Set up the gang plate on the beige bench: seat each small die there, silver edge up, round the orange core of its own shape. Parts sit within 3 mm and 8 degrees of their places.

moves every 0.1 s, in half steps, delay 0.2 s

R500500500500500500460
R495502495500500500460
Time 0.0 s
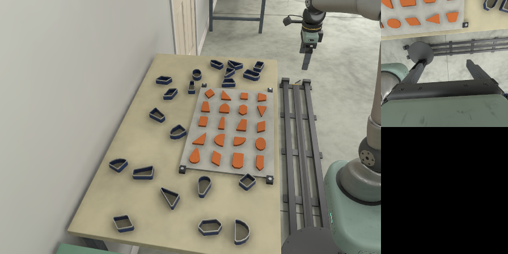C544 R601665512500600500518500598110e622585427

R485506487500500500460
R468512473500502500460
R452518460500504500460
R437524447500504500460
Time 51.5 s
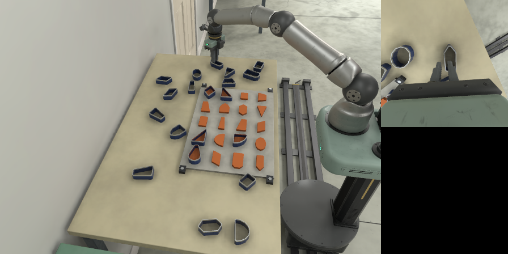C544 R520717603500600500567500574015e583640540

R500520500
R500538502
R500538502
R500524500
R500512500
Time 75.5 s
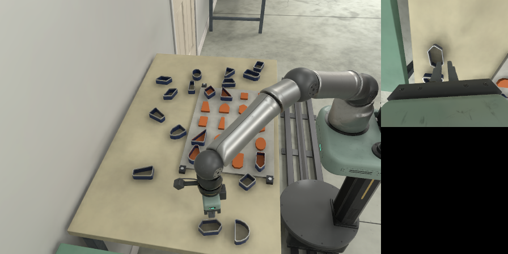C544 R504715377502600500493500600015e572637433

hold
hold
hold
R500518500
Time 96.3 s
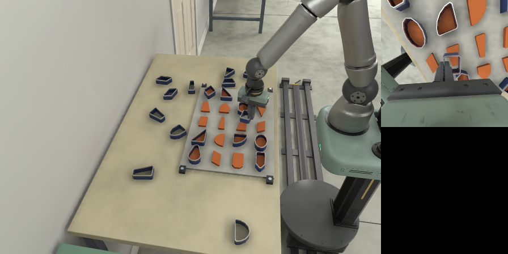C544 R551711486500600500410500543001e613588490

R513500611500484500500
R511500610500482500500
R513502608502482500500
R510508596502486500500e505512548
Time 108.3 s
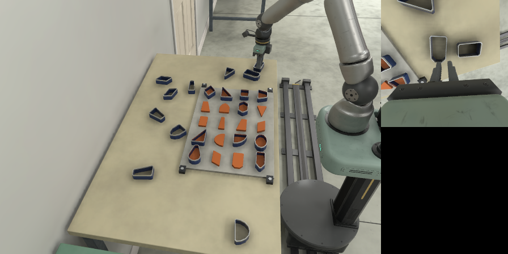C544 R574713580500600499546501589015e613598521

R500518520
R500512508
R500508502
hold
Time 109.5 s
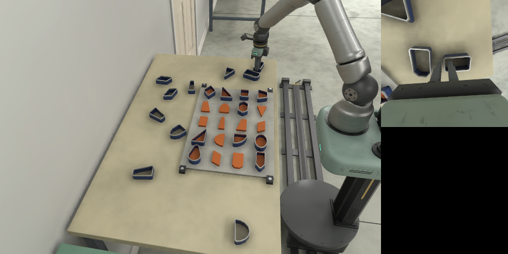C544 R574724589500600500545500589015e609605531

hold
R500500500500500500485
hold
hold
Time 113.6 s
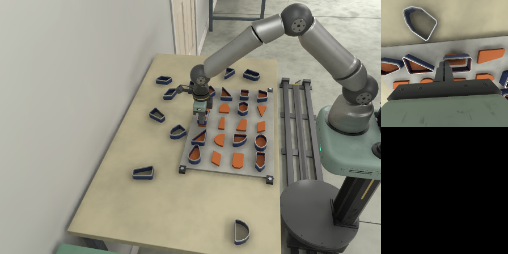C544 R500717486500600500518500598001e577611486

R500514500500500498500
R500518500
R500516500
R502512500
R500510500
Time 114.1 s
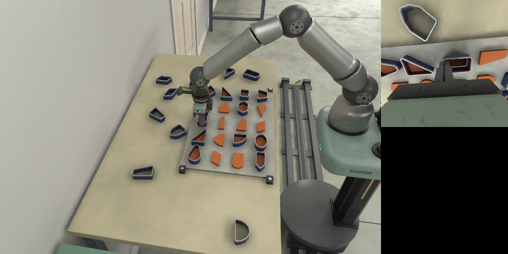C544 R500720486501600500518500598001e576612486

R500506500
hold
hold
R500502500500500500514
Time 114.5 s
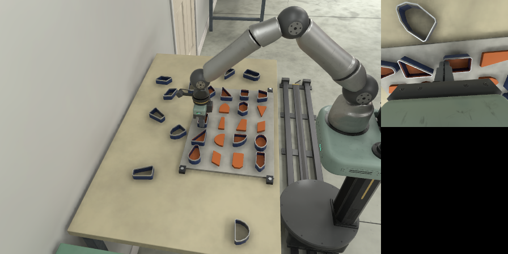C544 R500722486500600500518500598001e575613486

hold
hold
hold
R500488500
R500468500
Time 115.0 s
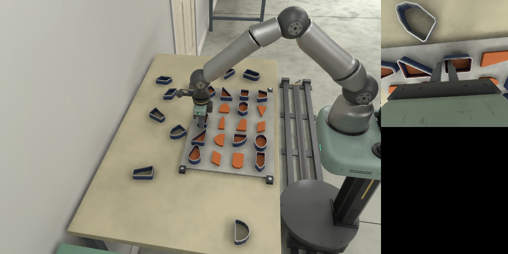C544 R500722486500600500518500598015e575613486

R496456503500502502500
R487458507502506502500
R474470515505512503500
R459488522507518505500
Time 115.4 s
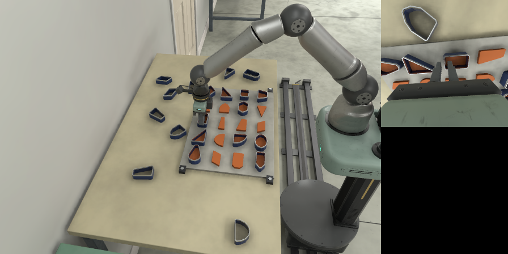C544 R500715486500600500520500598015e578610485

R445496531508524509500
R435498533510528510500
R433498535511530512500
R432500538511530514500
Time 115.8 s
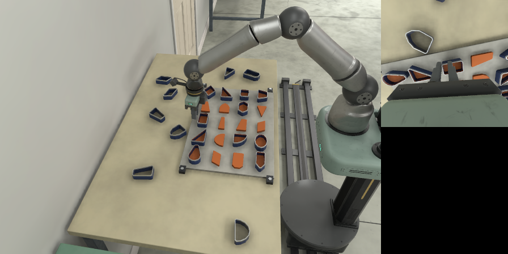C544 R491712491496600505532497595015e574613484

R430500538509530515500
R430498538509530515500
R430498538509530517500
R431500536507530517500
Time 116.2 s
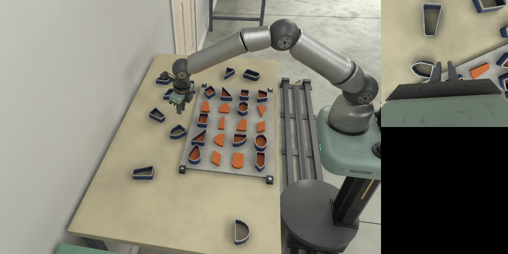C544 R474712500488598515556494583015e565626482

R435502535507528515500
R443506531507524515500
R457512522505518513500
R472516515503512507500
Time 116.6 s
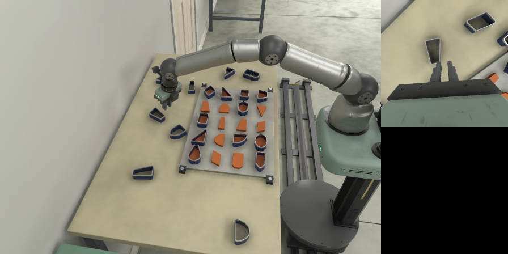C544 R460712508482595524573497568015e558640482

R483518509501506504500
R493514503
R498506502500500502500
R500502500
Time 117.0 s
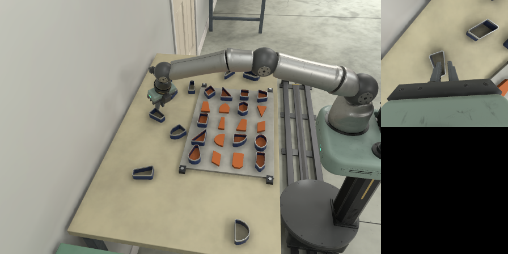C544 R454716511479594527579500562015e555647483

hold
hold
R500520500
R500538500
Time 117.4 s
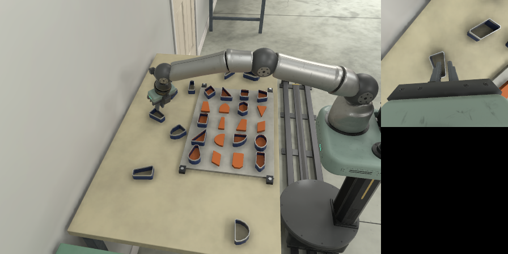C544 R454716511478594527579500562015e555646482

R500538500
R500524500
R500514500
hold
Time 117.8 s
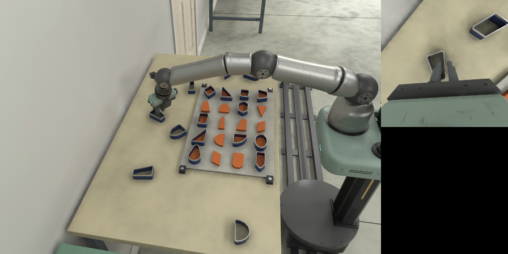C544 R454723511478594527579500562015e554649482

hold
R502498500500500500485
hold
R500500500
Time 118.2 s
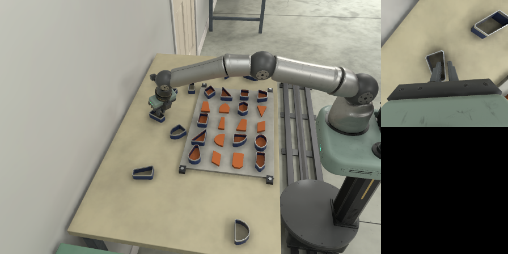C544 R454724511478594527579500562015e554649482

hold
R500498500
R500482500
R502464500500498500500
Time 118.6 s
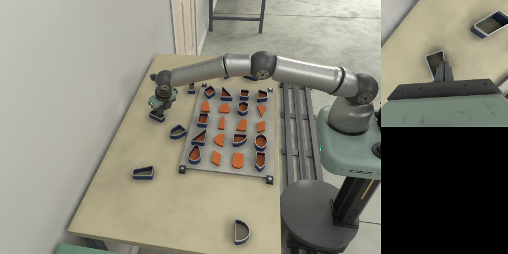C544 R454724511478594527579500562001e554649482

R512452498500492500500
R522450496500484500500
R537456491500474500500
R549468489500466500500
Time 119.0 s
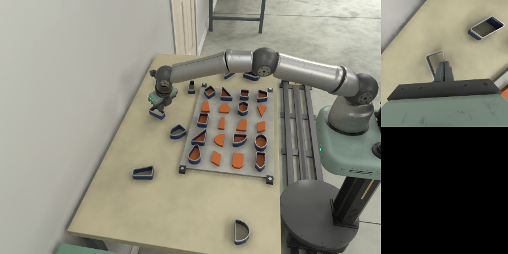C544 R455718510478594527577500564001e556644482

R555482487500462500500
R555494487500462500500
R554500485500462500500
R555500487500462498500
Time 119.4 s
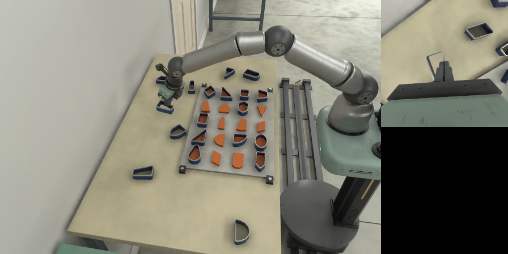C544 R465710508471594521559500580001e566625483

R553498488500462498500
R552500486500464500500
R554500485500464500500
R554498485500462498500
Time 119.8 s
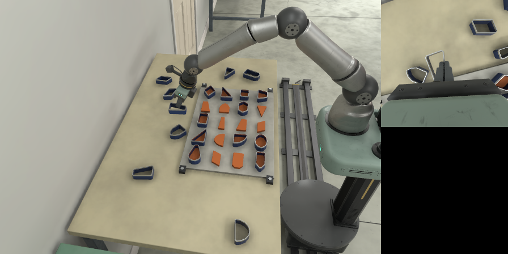C544 R477710505467594512533500594001e575613488

R552498486500462498500
R552500484498462500500
R554500484498462500500
R554500485500462500500
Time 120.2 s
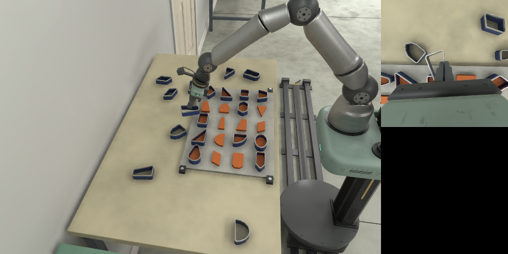C544 R490710502465594501501499600001e587604497

R554500484500462500500
R554500484500464498500
R554498484500464498500
R554500484500462498500
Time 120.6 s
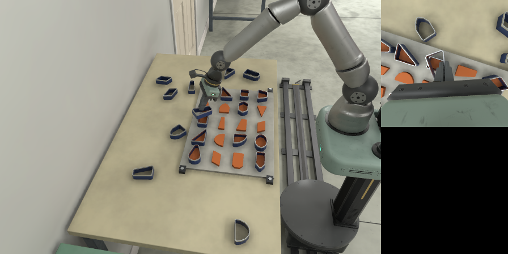C544 R501710498465593492476499597001e593601502

R554500484498462500500
R555500481498462500500
R555500481500462500500
R556500483500462500500
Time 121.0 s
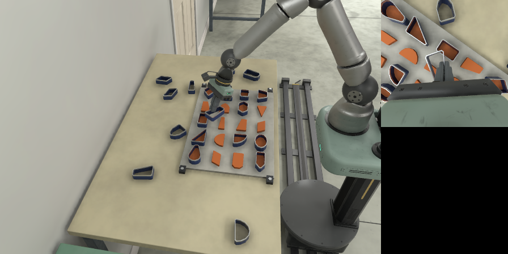C544 R515710494470594481446500584001e603598511

R556500483500462498500e530498531
R555500481500462498500
R555508481500462500500
R553516482500464500500
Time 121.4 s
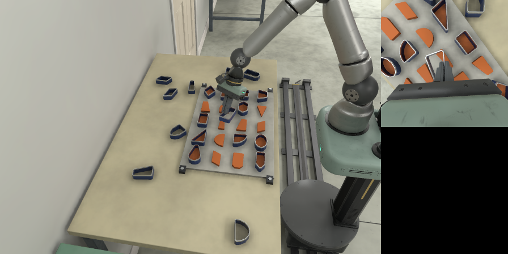C544 R527710490477594474424500565001e610597516

R542522486498472498500
R527524491498482498500
R512518498500492500500
R502510500
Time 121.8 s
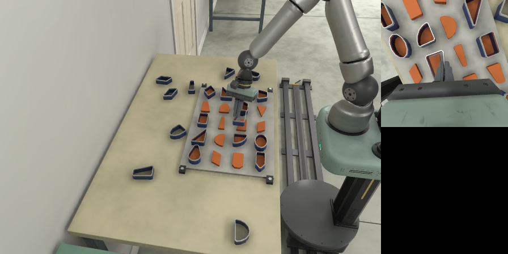C544 R538714487485594468410500545001e611598521

R500506500
hold
hold
hold
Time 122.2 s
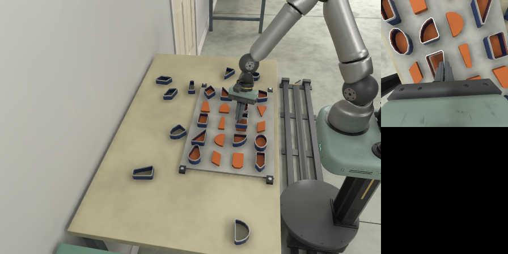C544 R538717487485594468410500543001e610599522

R500506500
R502514500
R502516500
R500514500
R500514500
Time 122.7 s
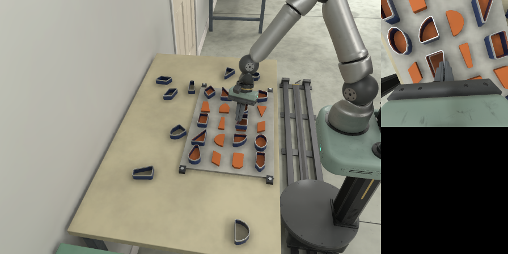C544 R539719487485594468410500543001e609600522

R500512500
hold
hold
hold
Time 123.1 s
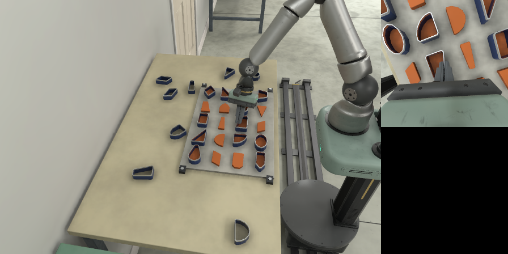C544 R539721487485594468410500543001e608601523

R500500500500500500513
hold
hold
hold
R500490500
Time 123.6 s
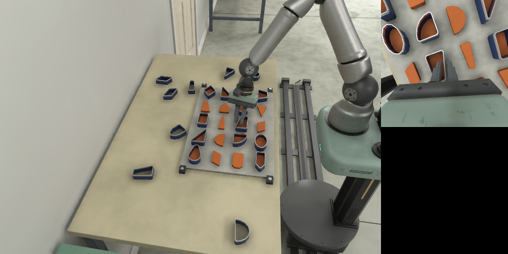C544 R539721487485594468410500543014e608601523

R500470500
R495458507
R489460518502498500500
R474472536506496499500
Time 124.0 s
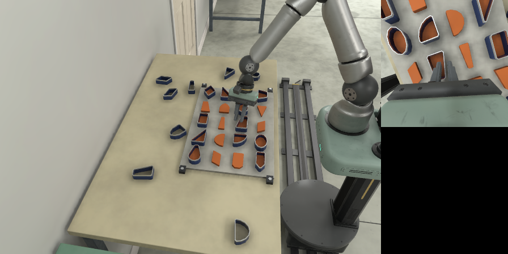C544 R538716487485594468410500543014e611599521

R459488553508494498500
R446498569509492496500
R439502583513490495500
R435502588514488497500
